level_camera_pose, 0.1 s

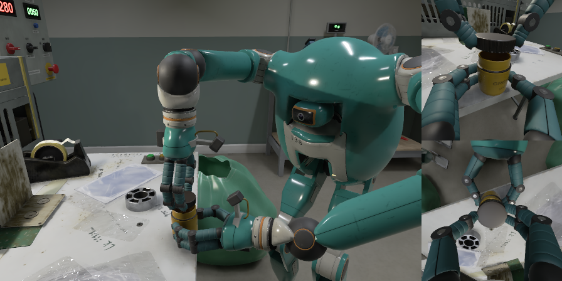R -57 289 492, -1 100 -1, -24 -1 -97, 44, tips 0 -32 145, 12 30 147, -12 30 147. L -52 354 488, -92 14 38, 38 -1 93, 45, tips 0 34 145, 12 -28 146, -12 -28 146. Camera 381, 0 33 94, 100 1 0
R486572373499600499476499403044t500500500i500500500m500500500 L487589372408514538538499593045t500500500i500500500m500500500

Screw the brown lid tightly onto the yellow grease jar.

R486573373499600499476499403029t500527490i500478493m500478494 L487589372408514538538499593030t500473491i500521494m500522494
